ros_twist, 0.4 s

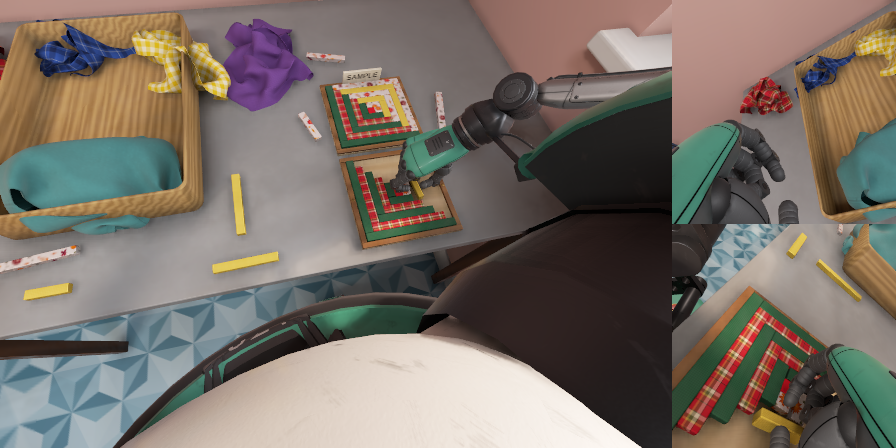R 279 -320 13, -1 -2 -100, 27 96 -2, 9, tips 17 29 107, 18 64 107, 7 43 70, -10 41 61, -22 39 55. L 465 315 301, 0 -1 -100, -100 0 0, 9, tips 18 -30 107, 18 -65 108, 7 -43 74, -10 -41 66, -21 -39 59. Base. Head -27 61. Camera 109 -31 491, 32 -23 -92, -46 -89 6

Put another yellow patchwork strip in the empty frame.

right_twist: {linear: {x: -0.001, y: 0.001, z: 0.012}, angular: {x: 0.00, y: 0.00, z: 0.00}}
right_gripper: {position: 0.009}
right_thumb: {thumb_x: 0.000, thumb_y: 0.000, thumb_z: 0.000}
right_index: {index_x: 0.000, index_y: 0.000, index_z: 0.000}
right_middle: {middle_x: -0.003, middle_y: 0.002, middle_z: 0.005}
right_ring: {ring_x: 0.000, ring_y: -0.001, ring_z: 0.003}
right_little: {little_x: 0.004, little_y: -0.002, little_z: 0.002}
left_twist: {linear: {x: -0.054, y: -0.003, z: -0.027}, angular: {x: -0.22, y: 0.01, z: -0.17}}
left_gripper: {position: 0.009}
left_thumb: {thumb_x: 0.000, thumb_y: 0.000, thumb_z: 0.000}
left_index: {index_x: 0.000, index_y: 0.000, index_z: 0.000}
left_middle: {middle_x: 0.000, middle_y: 0.000, middle_z: 0.000}
left_ring: {ring_x: 0.000, ring_y: 0.000, ring_z: 0.000}
left_little: {little_x: 0.000, little_y: 0.000, little_z: 0.000}
cmd_vel: {linear: {x: 0.000, y: 0.000}, angular: {z: 0.000}}
head: {pan: 0.00, tilt: 0.00}
